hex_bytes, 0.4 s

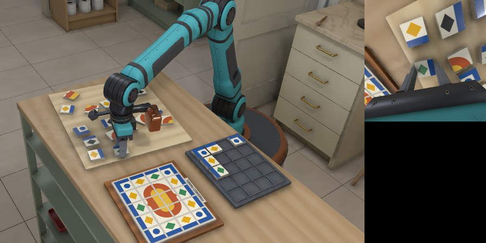R -115 939 1088, 0 100 0, -34 0 94, 44. Camera 1824, 5 60 80, 100 -9 0

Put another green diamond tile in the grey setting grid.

7AD7F068C800800800AED
